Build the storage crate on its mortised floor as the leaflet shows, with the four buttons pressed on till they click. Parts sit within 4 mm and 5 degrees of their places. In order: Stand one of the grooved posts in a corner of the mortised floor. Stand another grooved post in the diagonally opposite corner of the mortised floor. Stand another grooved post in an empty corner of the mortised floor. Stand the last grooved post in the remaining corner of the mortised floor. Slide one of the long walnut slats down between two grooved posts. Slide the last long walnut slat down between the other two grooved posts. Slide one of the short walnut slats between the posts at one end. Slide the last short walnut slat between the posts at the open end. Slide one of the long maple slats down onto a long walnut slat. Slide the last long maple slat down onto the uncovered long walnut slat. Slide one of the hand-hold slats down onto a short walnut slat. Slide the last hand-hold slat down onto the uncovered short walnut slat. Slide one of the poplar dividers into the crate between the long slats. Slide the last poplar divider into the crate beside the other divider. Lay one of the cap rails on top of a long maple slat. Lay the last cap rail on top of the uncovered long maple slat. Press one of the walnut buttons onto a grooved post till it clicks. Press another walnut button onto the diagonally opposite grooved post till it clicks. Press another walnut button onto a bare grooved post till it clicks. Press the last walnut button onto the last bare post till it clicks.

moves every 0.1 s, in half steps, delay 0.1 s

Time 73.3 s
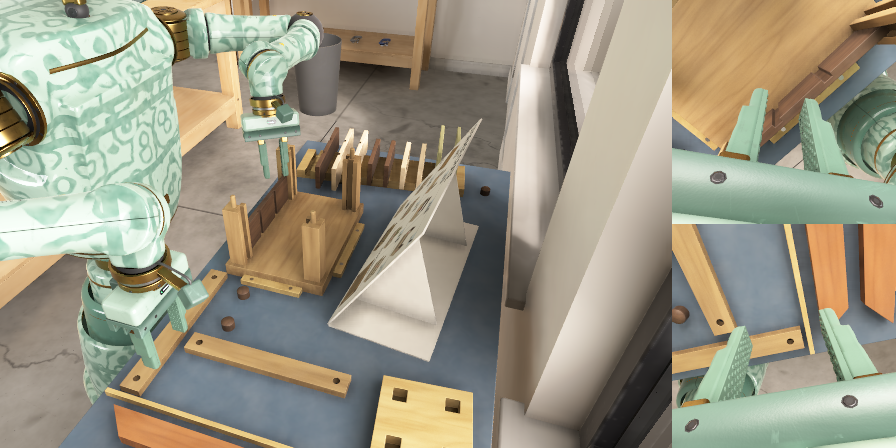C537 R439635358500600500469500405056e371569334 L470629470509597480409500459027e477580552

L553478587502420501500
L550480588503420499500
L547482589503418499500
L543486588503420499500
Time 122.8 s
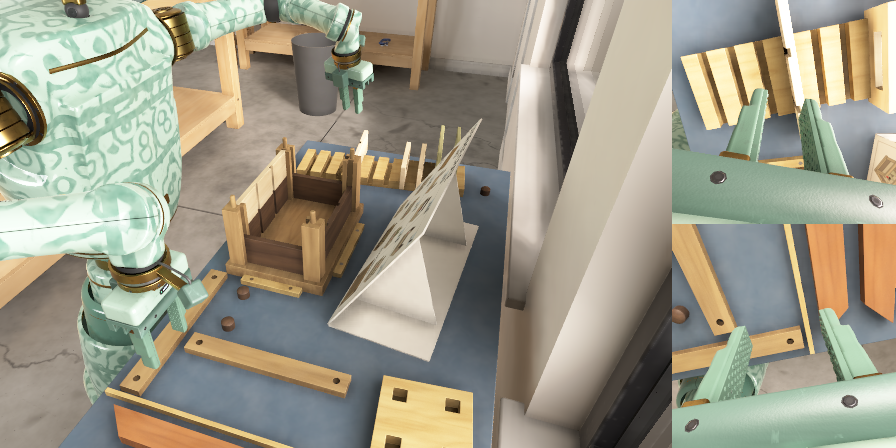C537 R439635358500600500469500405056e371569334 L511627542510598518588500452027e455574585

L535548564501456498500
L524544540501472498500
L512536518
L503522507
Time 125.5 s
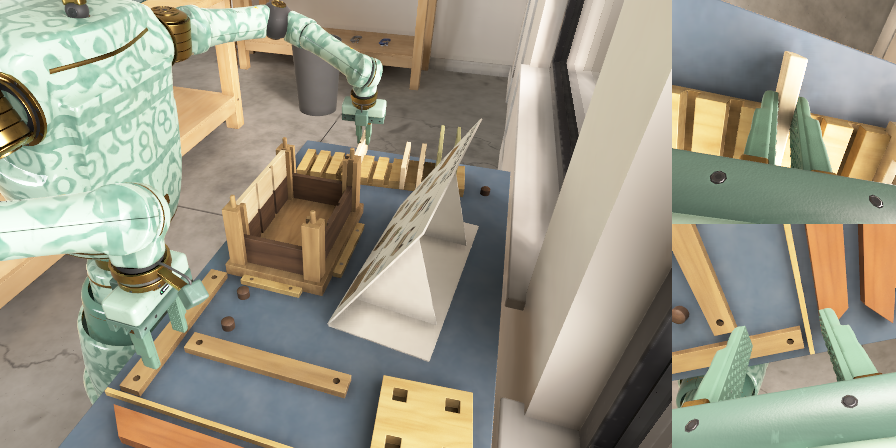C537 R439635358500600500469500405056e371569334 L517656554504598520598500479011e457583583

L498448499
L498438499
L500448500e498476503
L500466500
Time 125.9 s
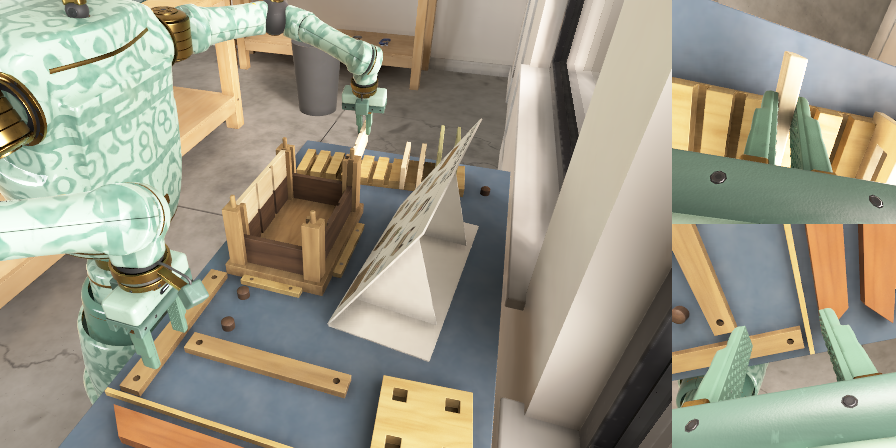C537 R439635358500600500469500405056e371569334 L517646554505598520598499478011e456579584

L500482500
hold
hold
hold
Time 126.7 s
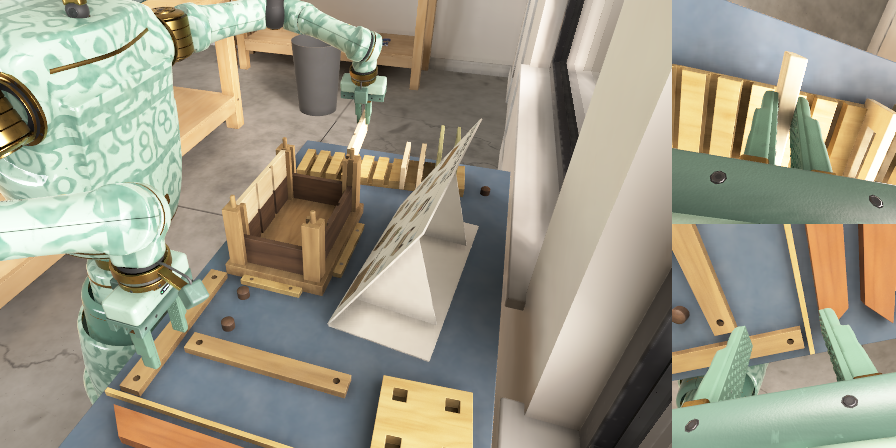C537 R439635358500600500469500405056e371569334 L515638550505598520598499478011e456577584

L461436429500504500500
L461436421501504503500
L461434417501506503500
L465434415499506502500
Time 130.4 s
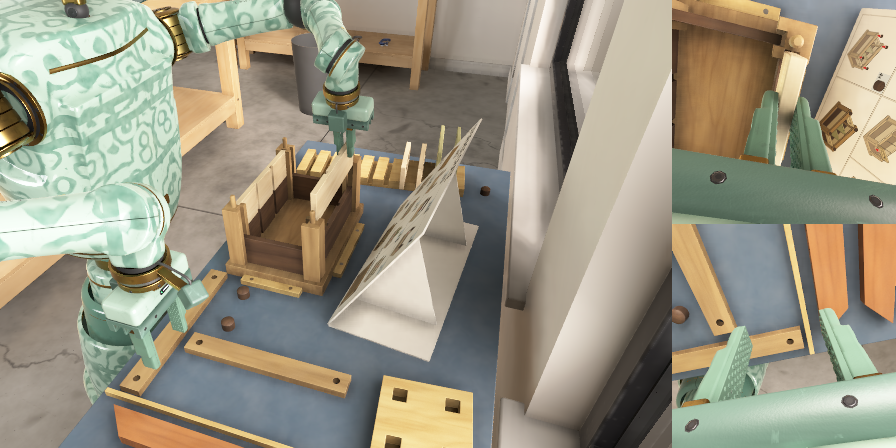C537 R439635358500600500469500405056e371569334 L502623473506598518595500469011e479563532

L499556502
L497548501
L497534501
L498522499
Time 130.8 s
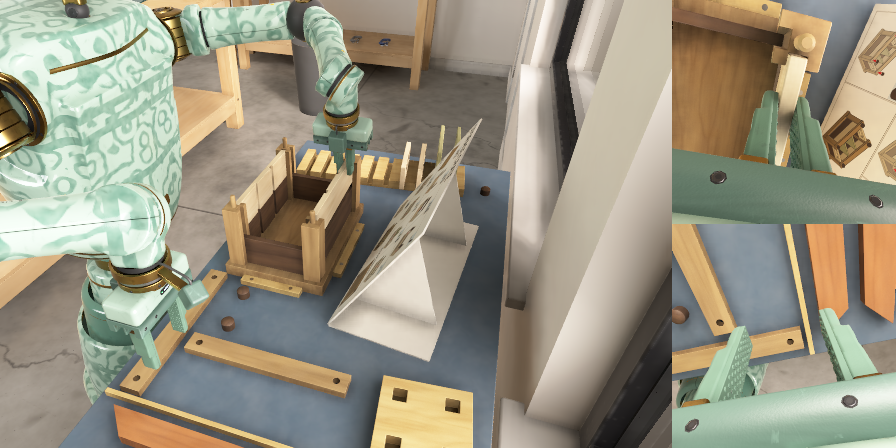C537 R439635358500600500469500405056e371569334 L502634473506598518595500469011e480571532

L500514500
hold
L497500501
hold
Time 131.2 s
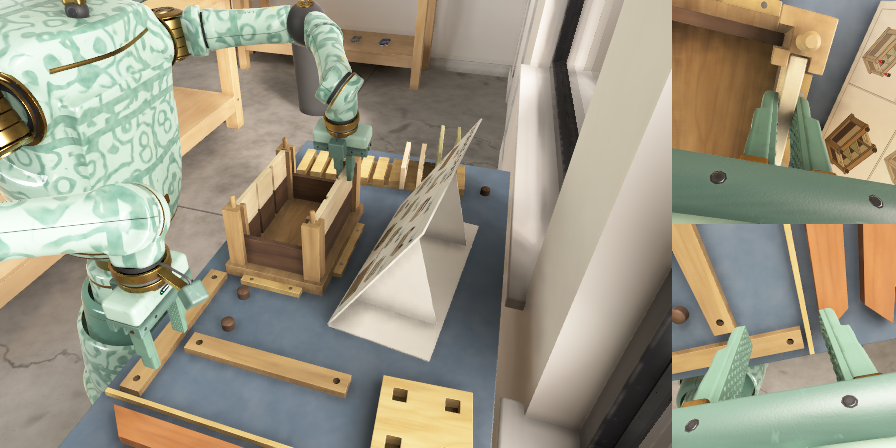C537 R439635358500600500469500405056e371569334 L503636473506598519595500469011e481572532

hold
L500500500500500500516
hold
hold
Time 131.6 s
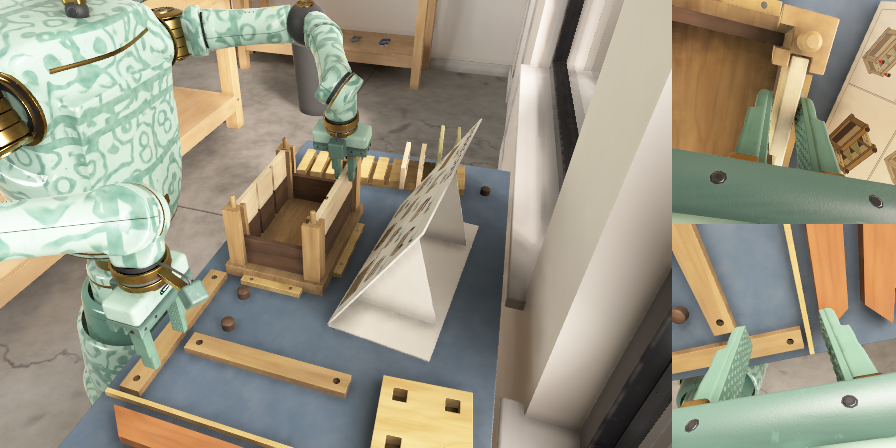C537 R439635358500600500469500405056e371569334 L503636473507598519595499469027e481572531

hold
L497496501
L499486502
L499470502
L501452503
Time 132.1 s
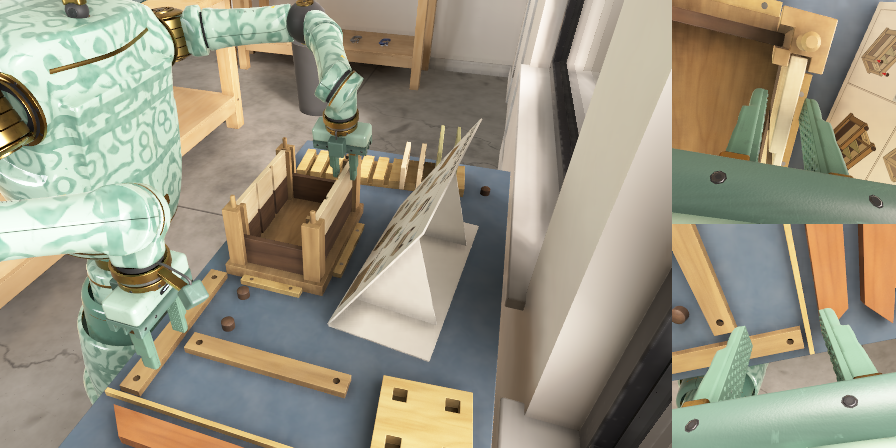C537 R439635358500600500469500405056e371569334 L502633473507598518595499469027e480571532

L504440508
L517436528500498500500
L531438551
L544454572502496501500
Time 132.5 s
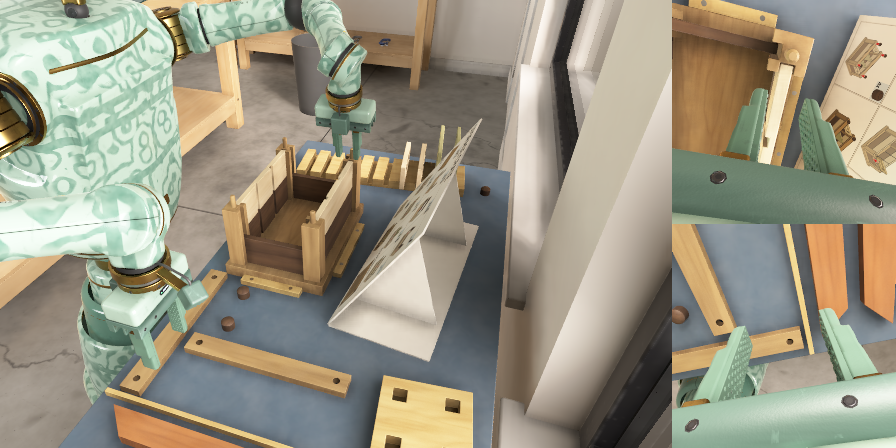C537 R439635358500600500469500405056e371569334 L505622476507598518595499470027e480565534

L553470583502496501500
L559486589502496501500
L560496590500496500500
L559508589501494498500
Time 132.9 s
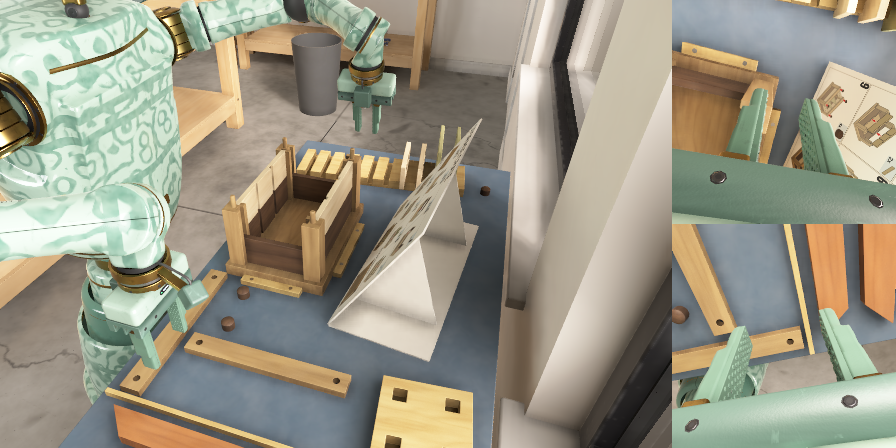C537 R439635358500600500469500405056e371569334 L516617494505598519596500472027e477563545

L560516587
L561526586503496499500
L560532583500496500500
L559536582501496498500
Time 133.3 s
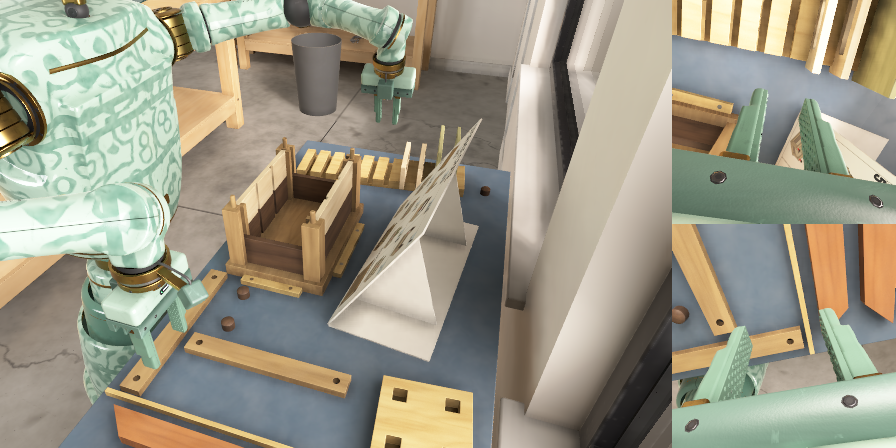C537 R439635358500600500469500405056e371569334 L528621512505598520597500476027e476568553

L558538584501496498500
L555542580501496498500
L550546574
L541548558
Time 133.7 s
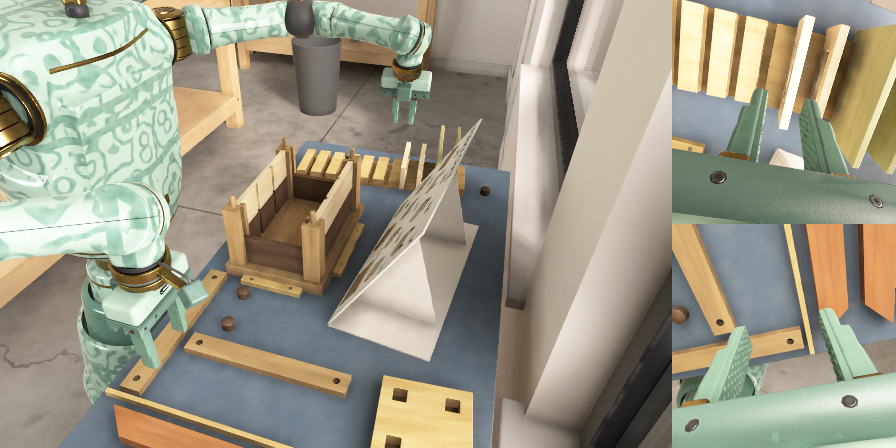C537 R439635358500600500469500405056e371569334 L540629529504598520598501479027e476575555

L530546541
L517536521
L508524510
L502512501
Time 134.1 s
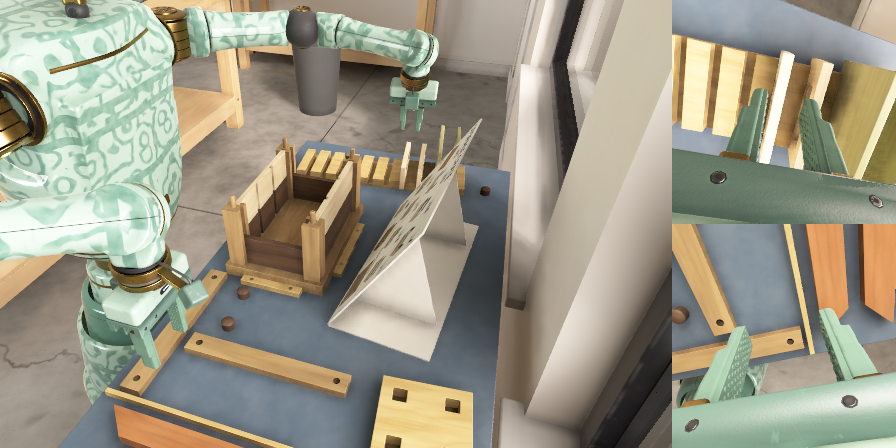C537 R439635358500600500469500405056e371569334 L545638537504598520598500479027e476580553

hold
hold
hold
L498514499
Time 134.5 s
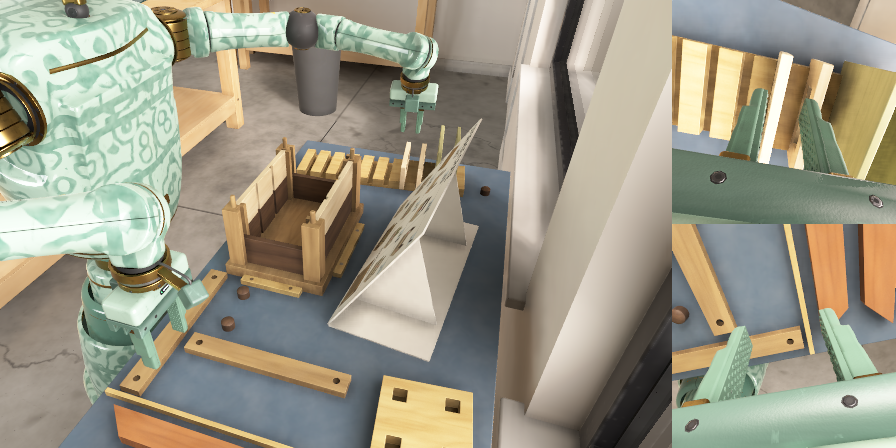C537 R439635358500600500469500405056e371569334 L546639537505598520598500479027e476581553

L497530498
L497552498
L497562498
L498560499498500499500
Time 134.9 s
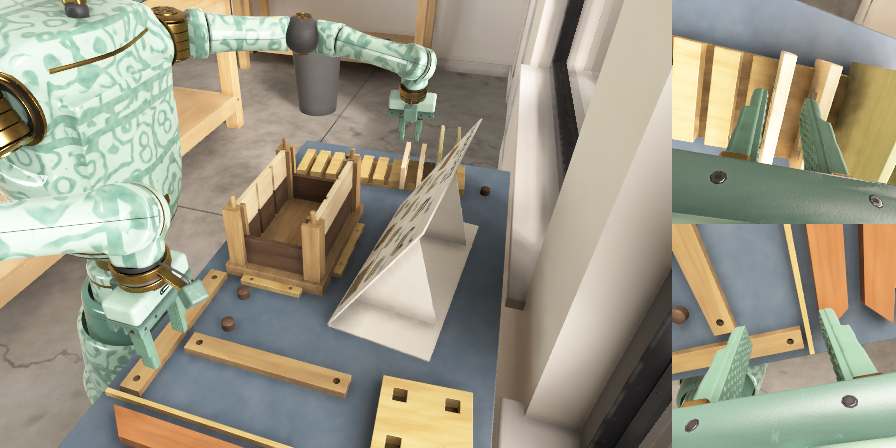C537 R439635358500600500469500405056e371569334 L545649536504598520598500479027e476586552

L498546499
L500530500
L498520499
L499510502
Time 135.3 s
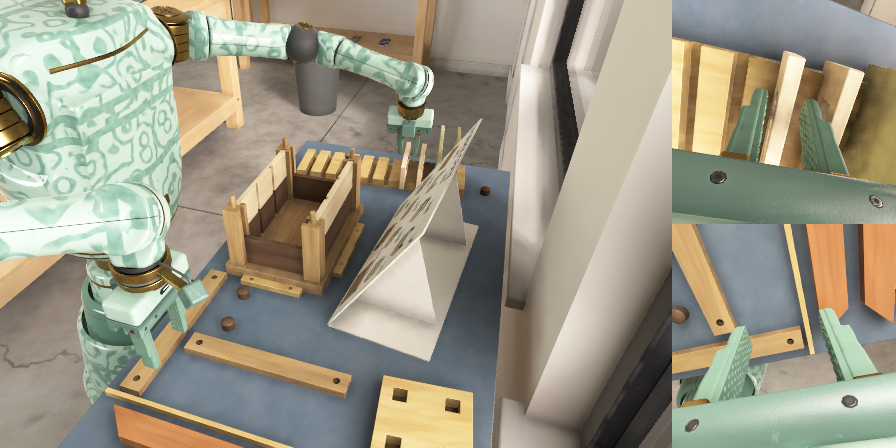C537 R439635358500600500469500405056e371569334 L545656536505598519598499479027e476590551

L499504502
hold
hold
L498498499500500500473
hold
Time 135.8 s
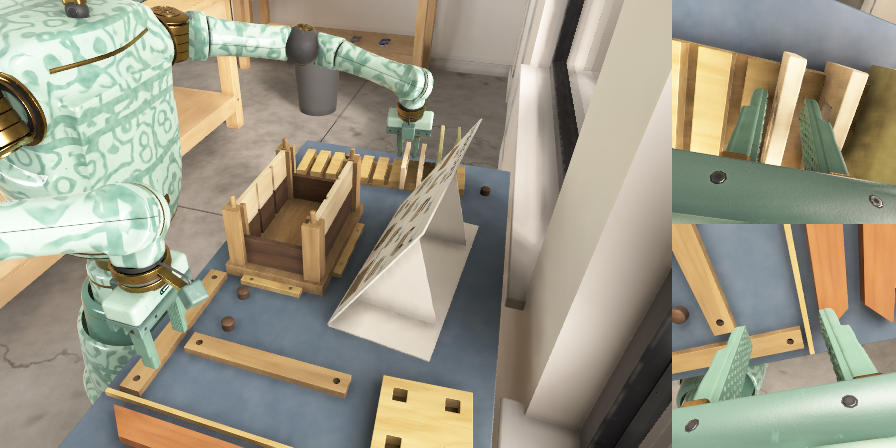C537 R439635358500600500469500405056e371569334 L545657536505598519598499479027e476590551

hold
hold
L499496502
L499482502
L500466500
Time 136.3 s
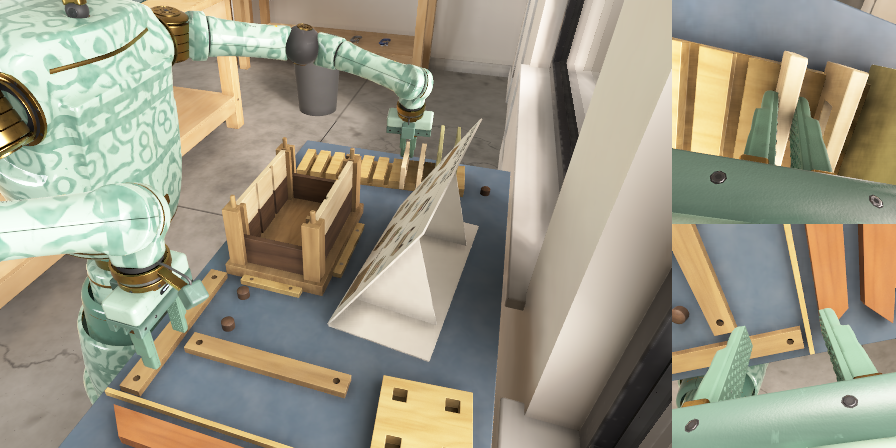C537 R439635358500600500469500405056e371569334 L545657536505598519598499479011e476590551

L498456499
L496452495500504500500e501470510
L481448482500516500500
L464442467500530500500
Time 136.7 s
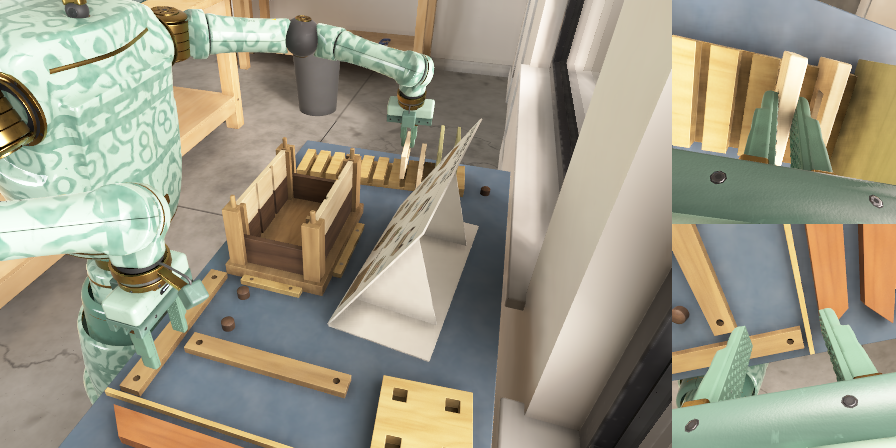C537 R439635358500600500469500405056e371569334 L545648535506598519597499476011e476586553

L450434453501548503500
L439426443501562503500
L435422438501570503500
L435424438501574503500
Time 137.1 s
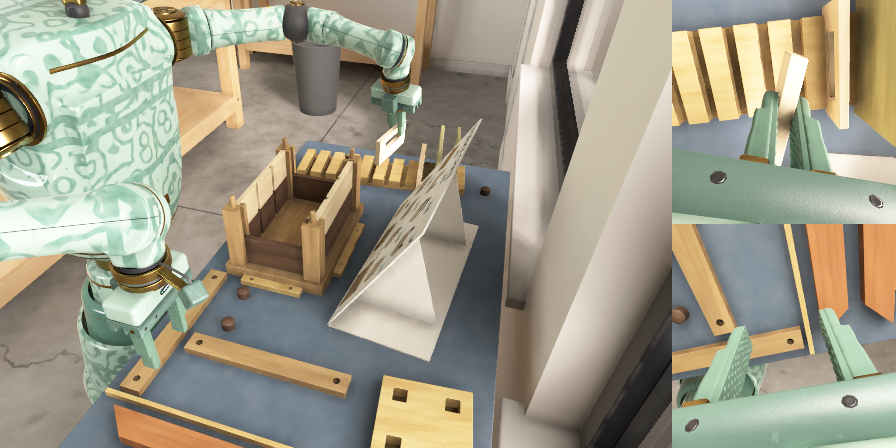C537 R439635358500600500469500405056e371569334 L534634525513598517582499443011e473579562

L435422435499578504500
L435422435499580504500
L434422433501582503500
L433424434499580502500
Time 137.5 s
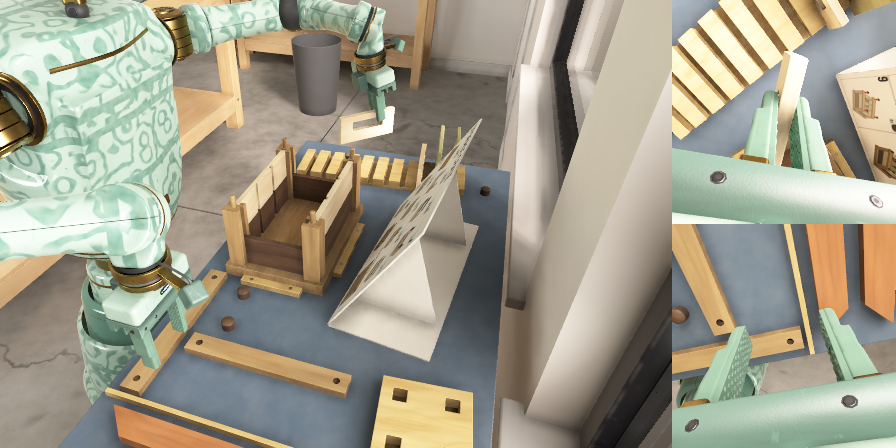C537 R439635358500600500469500405056e371569334 L519616510520598507533500406011e470573567

L430428432499576502500
L425436432499572502500
L421458427502564501500
L420484425502552501500
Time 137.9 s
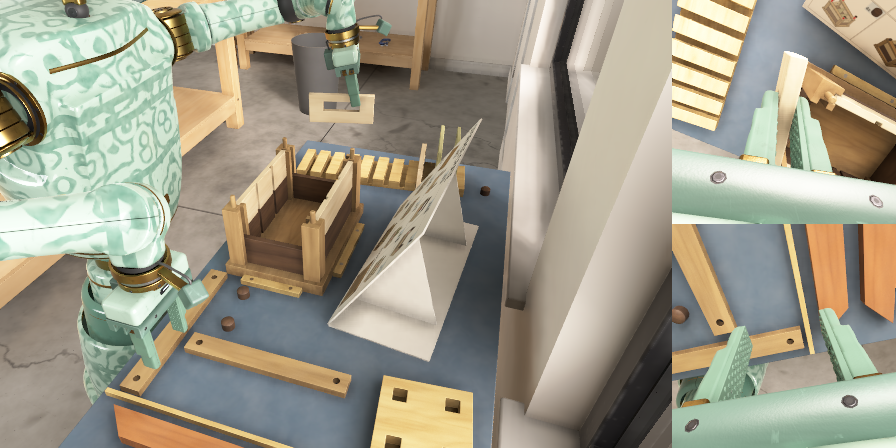C537 R439635358500600500469500405056e371569334 L504604496521598497483500401011e471568564

L437516439499532502500
L459538461
L479542481
L492530494
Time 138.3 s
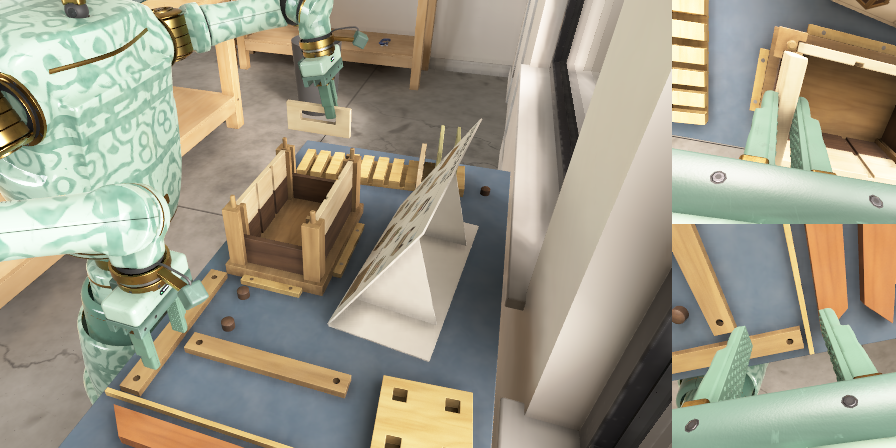C537 R439635358500600500469500405056e371569334 L495608488520598494469500405011e473570561

L497516498
hold
hold
hold
L501510503498500499500
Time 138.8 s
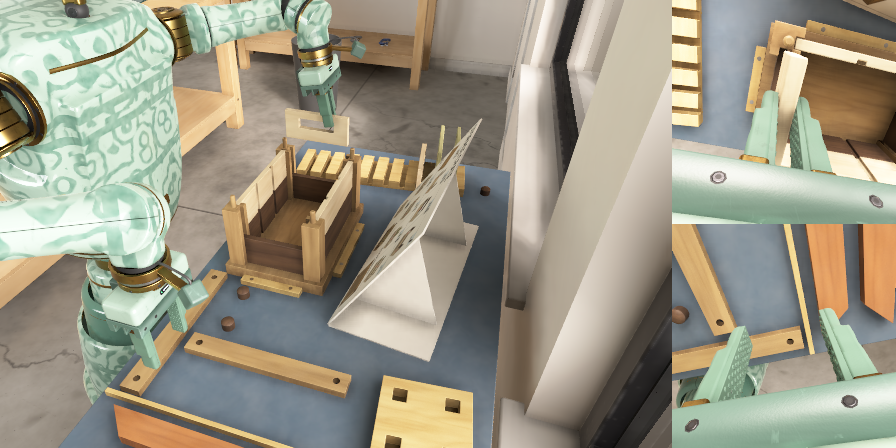C537 R439635358500600500469500405056e371569334 L495611487520598494469500405011e473572561

L501520506
L501528506497500501500
L501530503
L499526502
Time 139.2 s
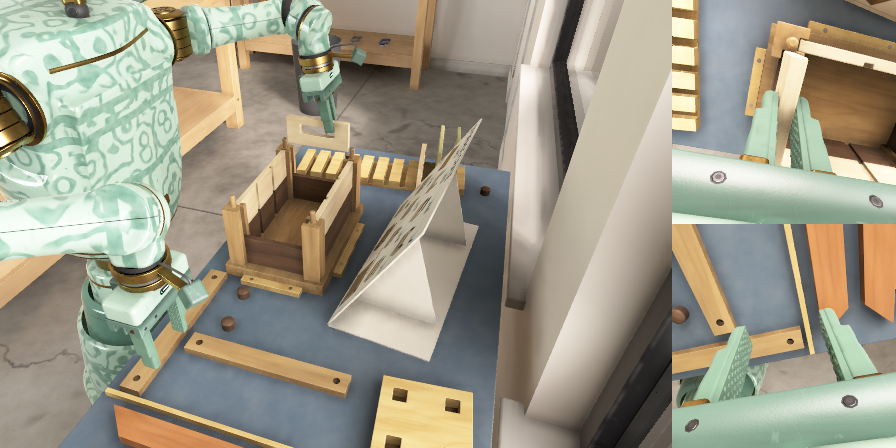C537 R439635358500600500469500405056e371569334 L495616488520598492469499405011e473575562

L497520501
L497514501
L499510502
L500504500
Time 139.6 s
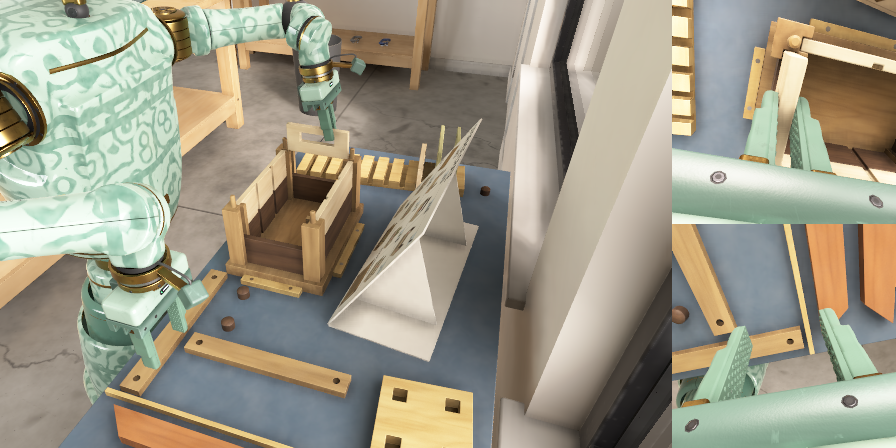C537 R439635358500600500469500405056e371569334 L495620488520598492469499405011e472578562

hold
hold
hold
L499514502
L499532502
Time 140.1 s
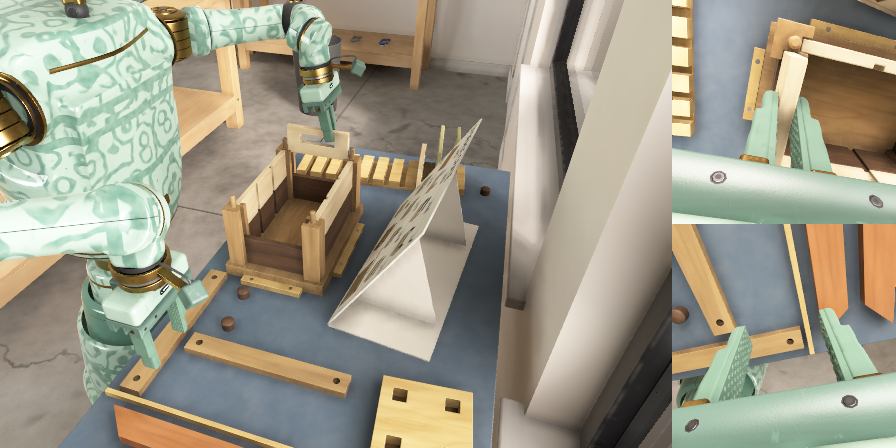C537 R439635358500600500469500405056e371569334 L495621488520598492469499405011e472579563

L497550501
L497558501
L497550501
L499534502
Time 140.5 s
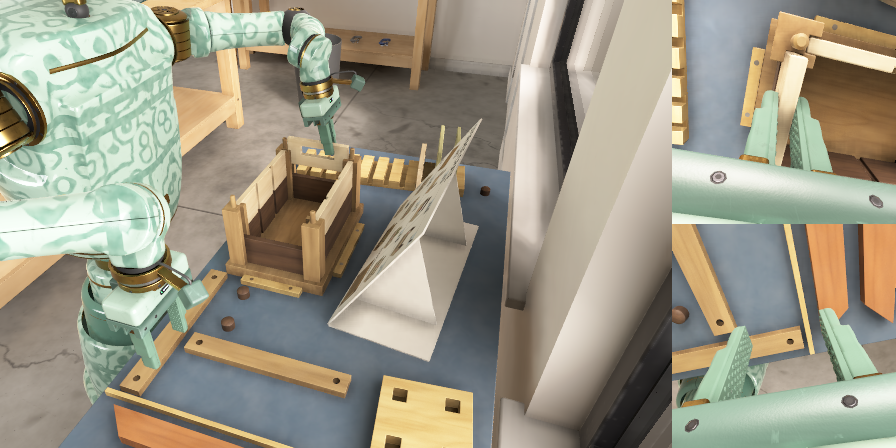C537 R439635358500600500469500405056e371569334 L495632488520598492470499405011e472585563

L497522501
L498514499
hold
L500502500
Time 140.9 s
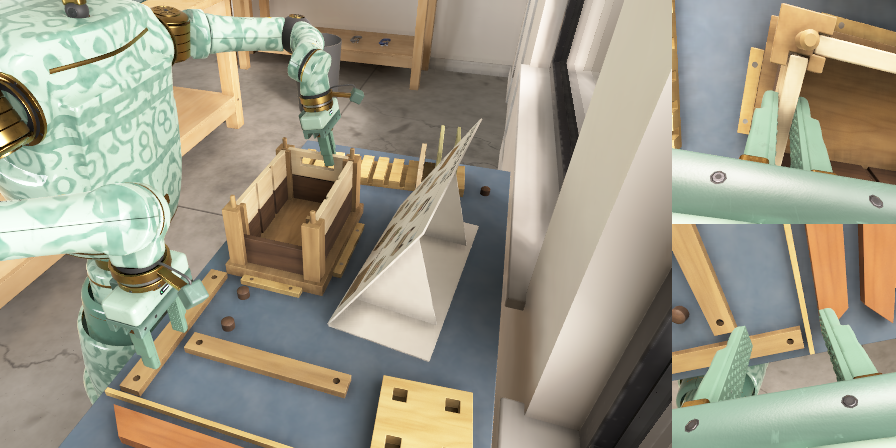C537 R439635358500600500469500405056e371569334 L495636488520598492470499405011e472587563

L499500502
hold
L500500500500500500516
hold
hold
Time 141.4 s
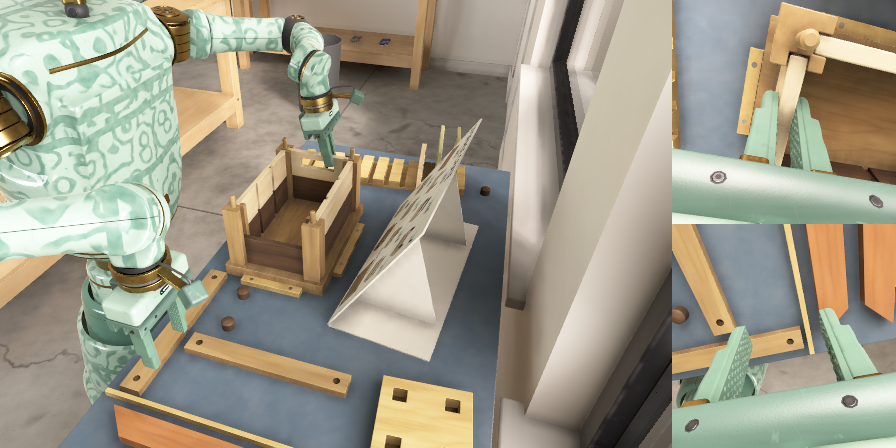C537 R439635358500600500469500405056e371569334 L495636488520598492470499405013e471588563

hold
L499496502
L499484502
L500466500
L500446500
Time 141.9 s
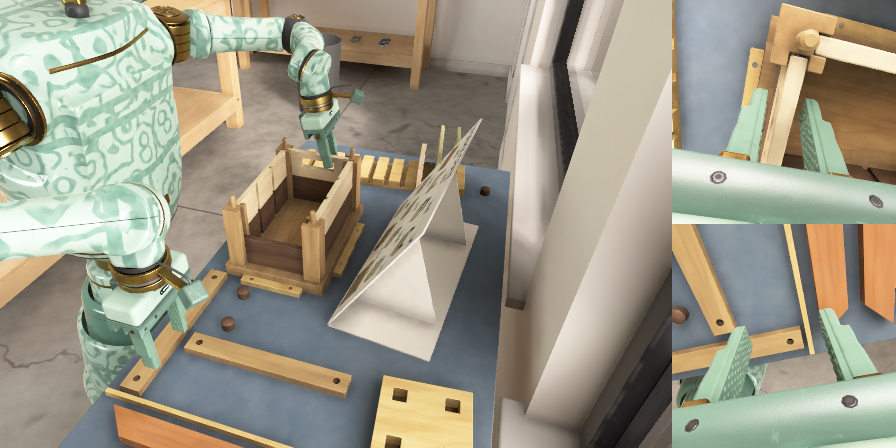C537 R439635358500600500469500405056e371569334 L495635488520598492470499405027e471587563

L500434500
L500428500
L500428500
L500444500
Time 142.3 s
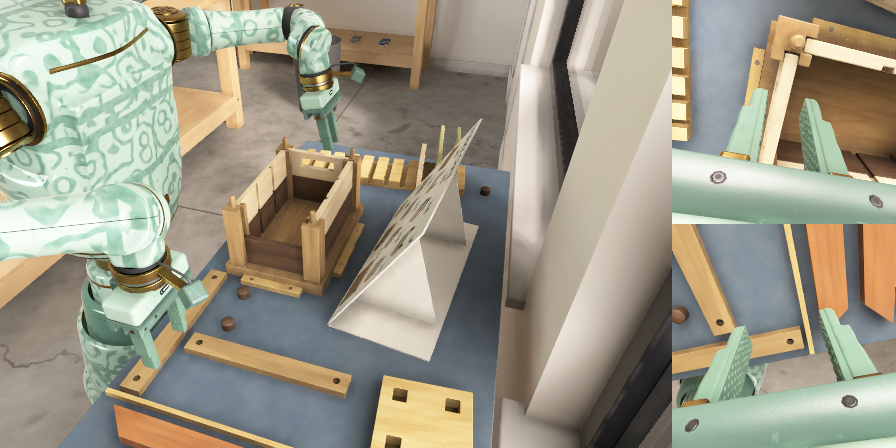C537 R439635358500600500469500405056e371569334 L495621488520598492469499405027e472577563

L500464500
L500484500
hold
hold
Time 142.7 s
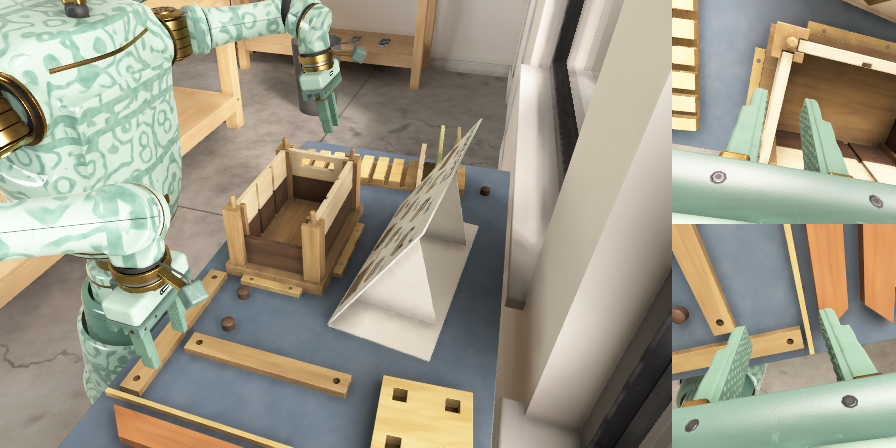C537 R439635358500600500469500405056e371569334 L495614488520598492469499405027e473574562

L497500501
B500501499
B501506493
B502516481
B503529468
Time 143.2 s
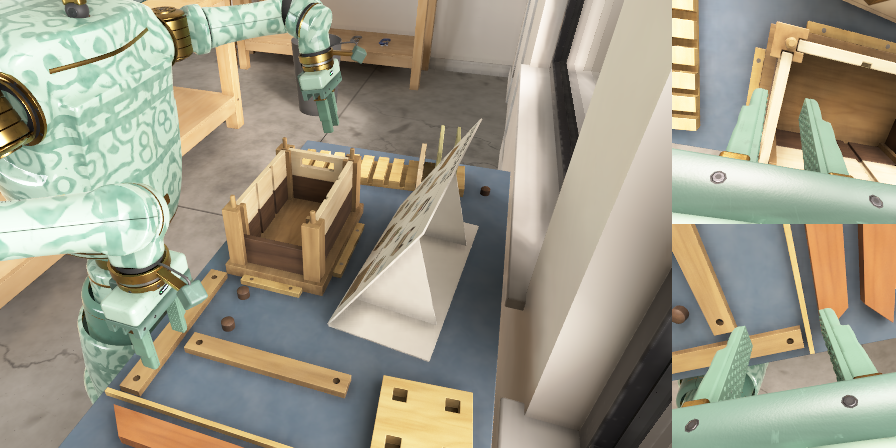C537 R438635358500600500468500405056e369569337 L496614487520598492468499405027e476574562

B505540455
B507549444
B509557435
B510562430
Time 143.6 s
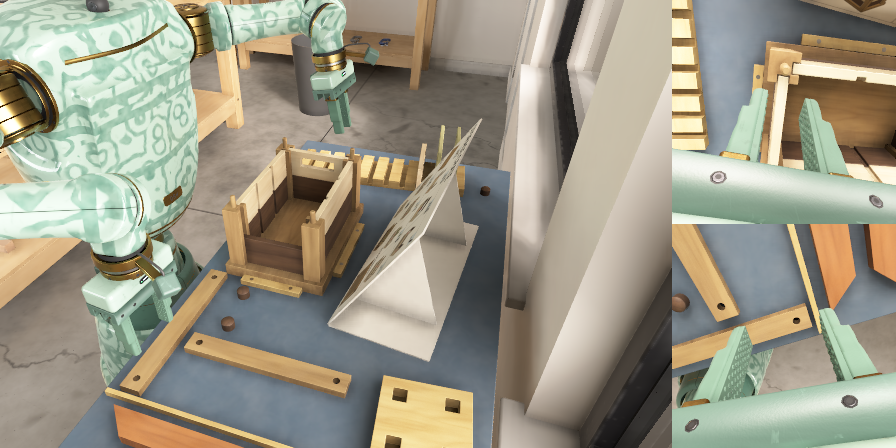C537 R429635365500600500455500411056e357569355 L504614485519598489455499411027e497574562

B511564428
B511564427
B510561430
B508556437
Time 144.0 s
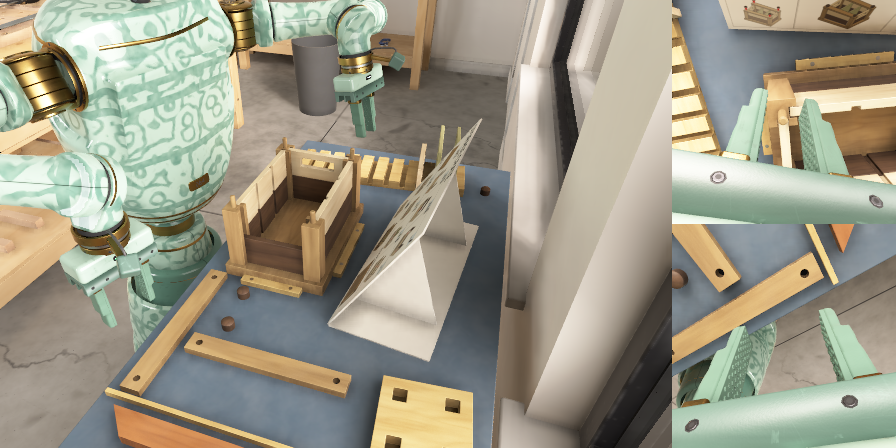C537 R419635376500600500439500420056e348569376 L515614481516598486440499420027e518574558

B507549445
B505538457
B503527469
B502514484
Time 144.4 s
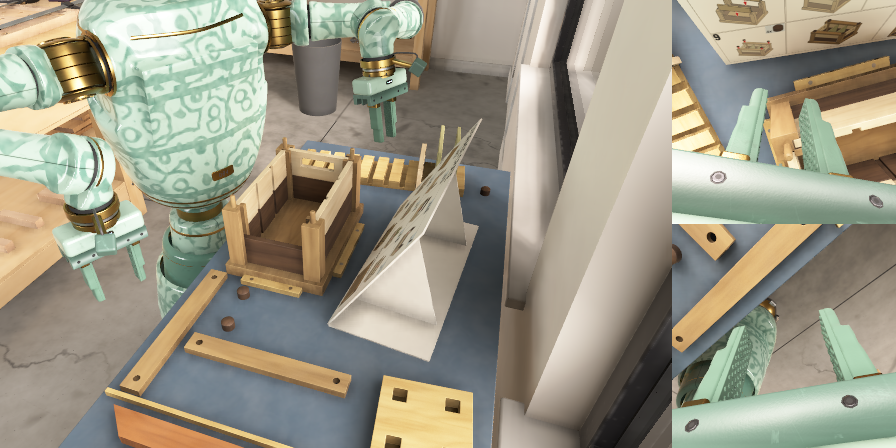C537 R412635388500600500427500432056e341569401 L524614475514598483427498432027e541574550

hold
hold
hold
hold
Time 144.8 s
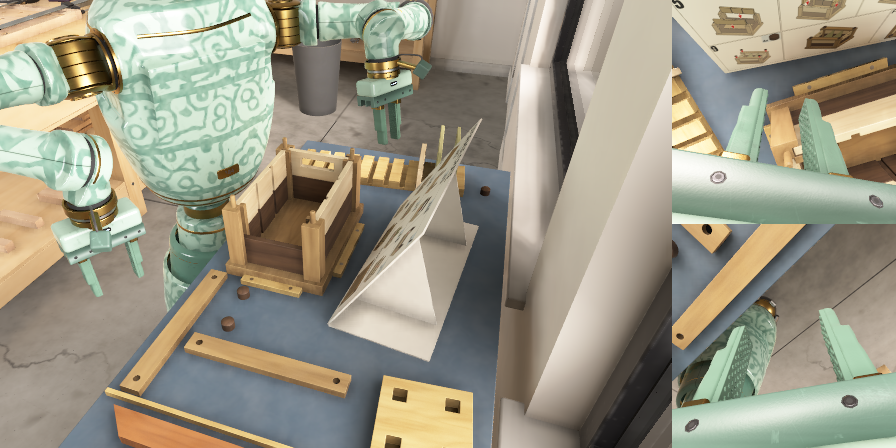C537 R411635389500600500426500433056e341569402 L525614473513598483426499433027e543574549

hold
hold
L501498503500498500500
L507500514500490500500
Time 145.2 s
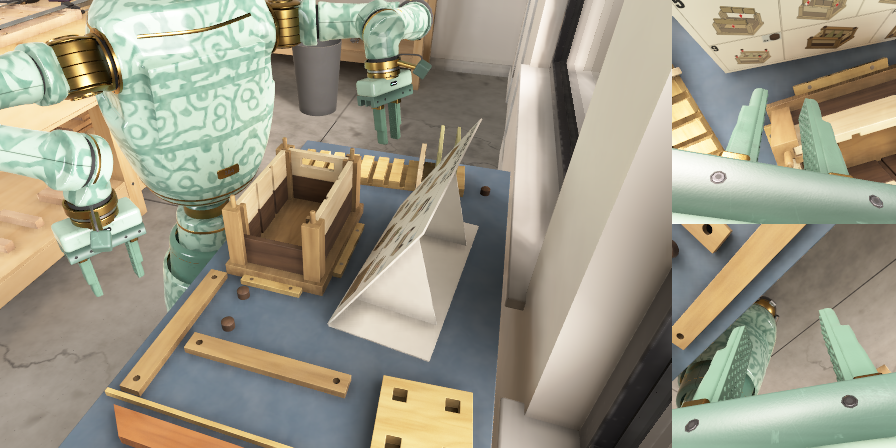C537 R411635389500600500426500433056e341569402 L525614474514598483426499433027e542574549

L517500533500478500500
L530500556500458500500
L540500574500438500500
L543500581501428498500
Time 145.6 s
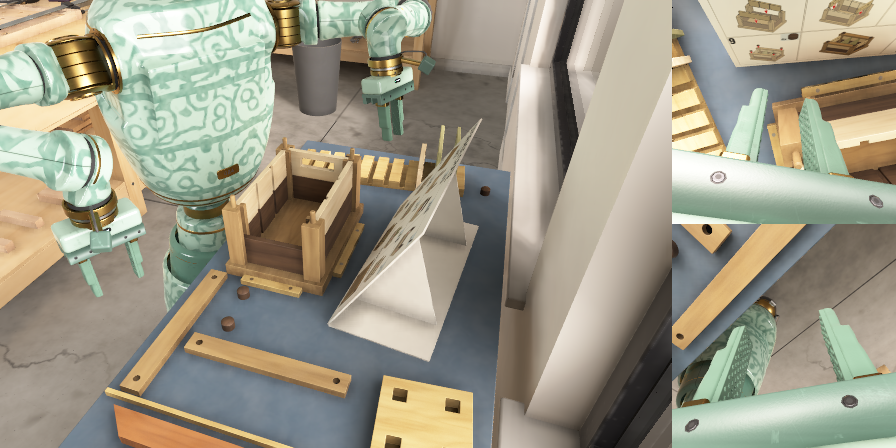C537 R411635389500600500426500433056e341569402 L530614482517598486442498418027e542573559

L543502581503422499500
L540502577502422501500
L539502576502422501500
L537504575503422499500
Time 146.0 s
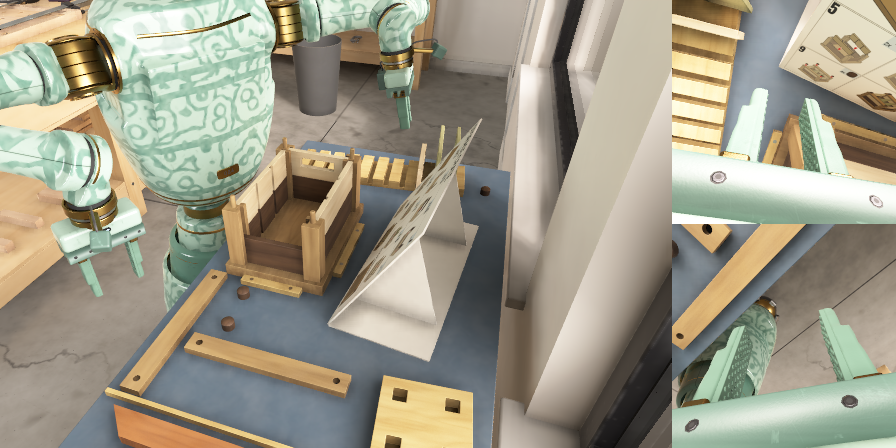C537 R411635389500600500426500433056e341569402 L537615496521598496486498401027e541570568

L535506571503422499500
L533510570501420498500
L533512570501420498500
L533518570503422499500
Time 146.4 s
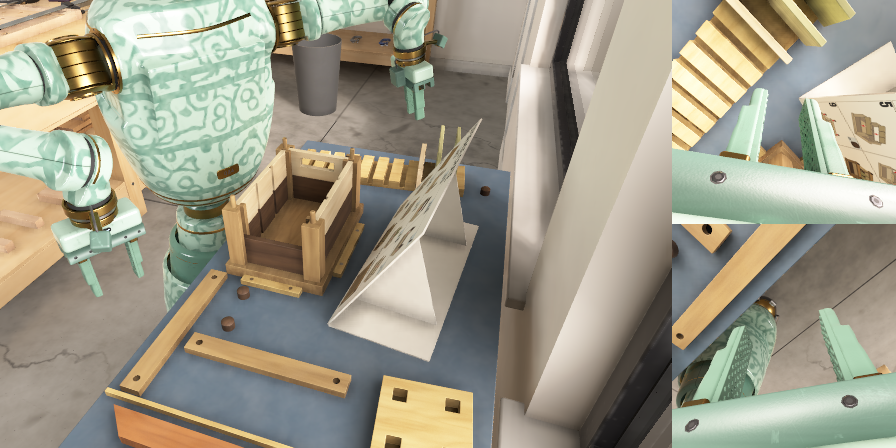C537 R411635389500600500426500433056e341569402 L545617513519598509548499412027e537570581

L533526570502424501500
L531538569502424501500
L531546566500426500500
L524552554501436498500
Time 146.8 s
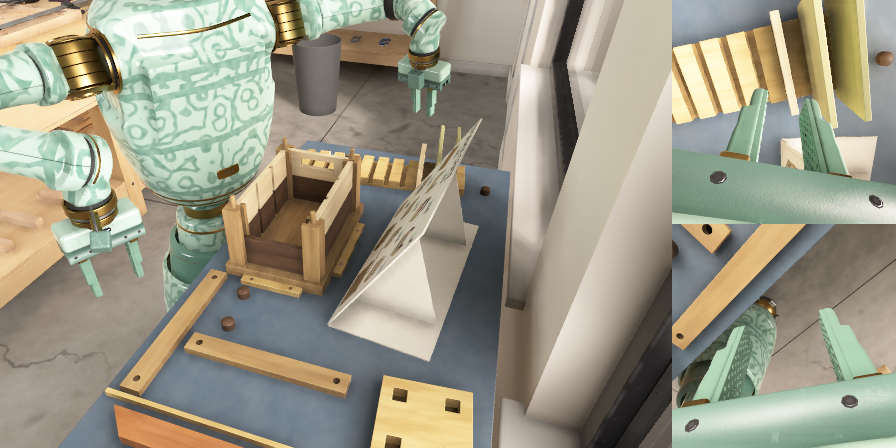C537 R411635389500600500426500433056e341569402 L552623527510598518587500451027e534574589

L516552542501450498500
L507542522500472500500
L503528509500490500500
L501514503
